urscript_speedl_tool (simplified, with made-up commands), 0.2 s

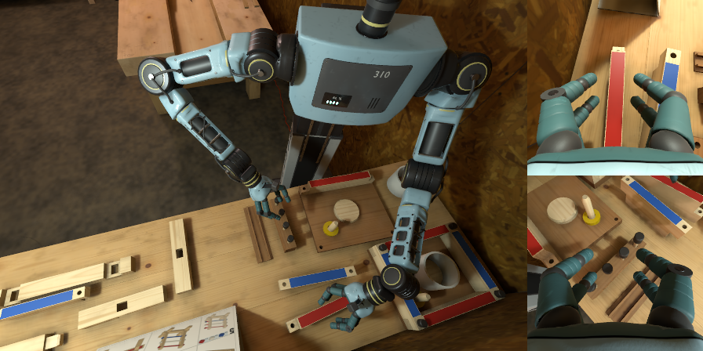R 79 754 314, 61 71 -35, -49 0 -87, 56, tips 19 -36 131, 19 35 131, -19 35 131, -19 -36 131. L 228 799 10, -61 74 -28, -42 0 91, 47, tips 19 32 131, 19 -32 131, -19 -32 131, -19 31 131. Base. Camera 906, 3 86 50, 100 -4 0

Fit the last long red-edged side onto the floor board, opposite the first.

right: speedl(in_tool([-0.001, 0.001, -0.001, 0.00, 0.00, 0.00]), a=5)
right: rq_move(127)
right: set_thumb([0.000, 0.000, 0.000])
right: set_index([0.000, 0.000, 0.000])
right: set_middle([0.000, 0.000, 0.000])
right: set_ring([0.000, 0.000, 0.000])
left: speedl(in_tool([0.005, 0.002, 0.043, -0.06, -0.02, 0.06]), a=5)
left: rq_move(146)
left: set_thumb([0.000, 0.000, 0.000])
left: set_index([0.000, 0.000, 0.000])
left: set_middle([0.000, 0.000, 0.000])
left: set_ring([0.000, 0.000, 0.000])
set_base([0.000, 0.000, 0.00])
